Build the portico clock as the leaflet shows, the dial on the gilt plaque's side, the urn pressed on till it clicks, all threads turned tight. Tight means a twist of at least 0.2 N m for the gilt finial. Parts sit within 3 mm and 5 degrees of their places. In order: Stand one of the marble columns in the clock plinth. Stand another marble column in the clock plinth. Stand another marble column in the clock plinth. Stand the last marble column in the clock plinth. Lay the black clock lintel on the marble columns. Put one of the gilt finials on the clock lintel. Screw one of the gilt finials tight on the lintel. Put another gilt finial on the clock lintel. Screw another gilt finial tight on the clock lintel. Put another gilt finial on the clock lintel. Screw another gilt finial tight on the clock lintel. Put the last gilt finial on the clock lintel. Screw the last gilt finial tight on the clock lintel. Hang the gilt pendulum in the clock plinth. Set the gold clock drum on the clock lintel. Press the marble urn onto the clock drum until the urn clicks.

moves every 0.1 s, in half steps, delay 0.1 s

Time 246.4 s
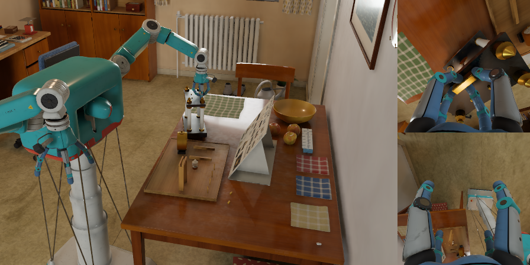C529 R411662494500600500455500589126t500427623i572500623m500572623r428500623e344636499 L511723762500600500509500400043t500528623i511500619m500472622r489500619e445641768

L500496500
hold
hold
hold
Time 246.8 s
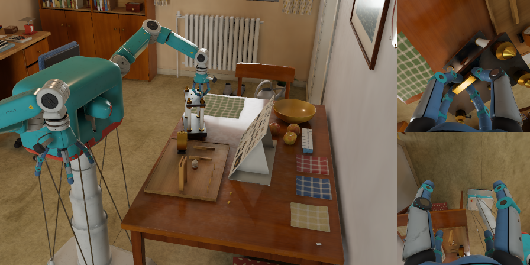C529 R412662494500600500455500589126t500427623i572500623m500572623r428500623e344636499 L511723762500600500509500400043t500528623i511500619m500472623r489500619e445641768

hold
hold
L500498500t500492498i492500496m500512497r507500497
Lt500498499i498500499m500503499r502500499
Lt500501500i501500500m500499500r499500500
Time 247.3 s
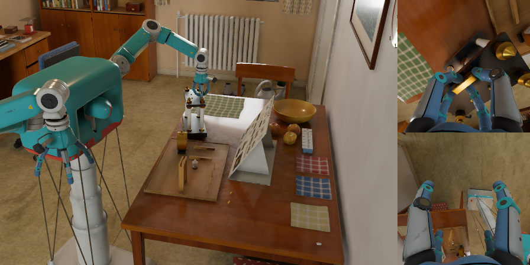C529 R411662494500600500455500589126t500427623i572500623m500572623r428500623e344636499 L511723762500600500509500400043t500528623i511500619m500472623r488500619e445641768

Lt500502500i502500500m500498500r498500500
Lt500503500i503500500m500497500r497500500
Lt500505500i508500501m500495500r492500501
L498498500t500510500i519500503m500489500r481500502
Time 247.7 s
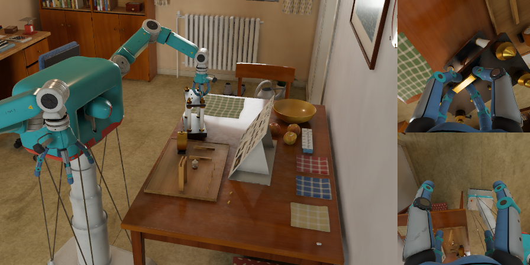C529 R412662494500600500455500589126t500427623i572500623m500572623r428500623e344636499 L511723762500600500509500400048t500531623i514500619m500470623r486500620e445641768

Li519500503m500488500r481500503
Lt500505500i516500502m500488500r484500502
Lt500499500i509500501m500495500
Lt500497500i505500501m500498500r495500501
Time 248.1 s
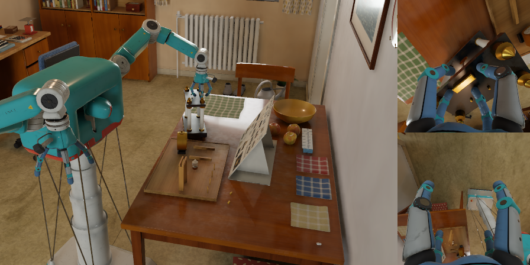C529 R412662494500600500455500589126t500427623i572500623m500572623r428500623e344636499 L511723762500600500509500400068t500540623i533500622m500458623r467500623e445641768

hold
Lm500501500
Li501500500m500502500r499500500
Lm500504500
L500490500t500507500i508500500m500497500r492500500
L500468500t500513500i513500500m500491500r486500500
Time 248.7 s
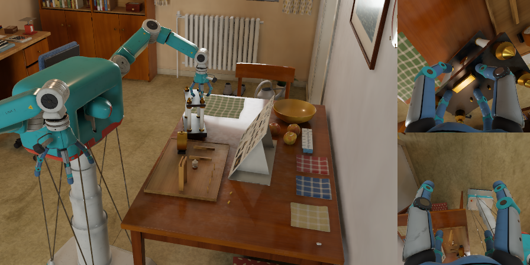C529 R412662494500600500455500589126t500427623i572500623m500572623r428500623e344636499 L511723762500600500509500400064t500537623i536500623m500459623r464500623e444641768

L500440500
L500416500i508500500m500494500r492500500
L498400494500502502500
L491398478500508502500
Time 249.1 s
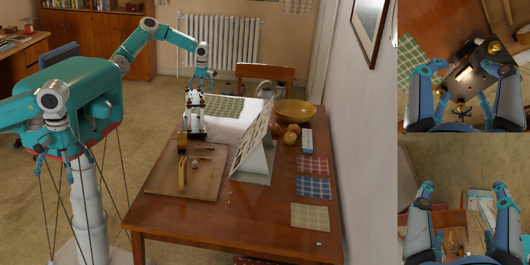C529 R411662494500600500455500589126t500427623i572500623m500572623r428500623e344636499 L511709762500600500509500400085t500549623i548500623m500451623r451500623e441636768

L482414455500516500500
L467462425500530500500
L458510403500542500500
L456536398498546500500
